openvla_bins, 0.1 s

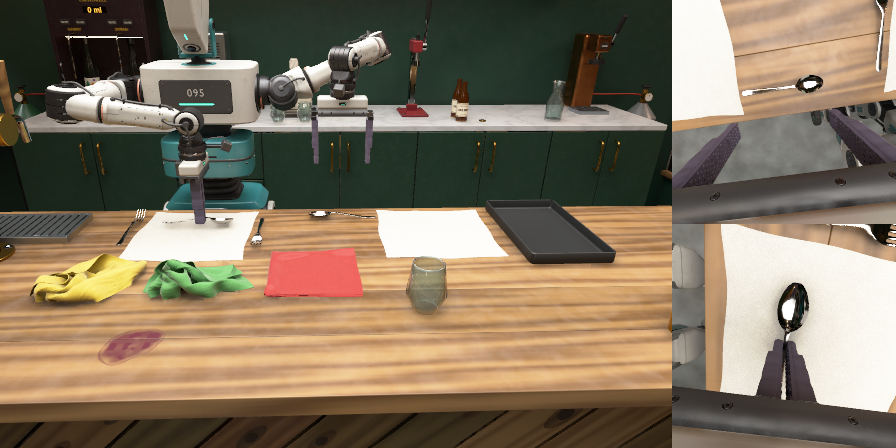R -362 -16 1317, -1 92 40, 4 40 -91, 6. L 16 -179 1348, 0 92 40, -100 1 -3, 128. Base. Camera 1463, 1 -91 -40

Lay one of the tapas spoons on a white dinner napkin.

128 130 129 128 128 128 1 128 128 128 128 128 128 255 128 128 128
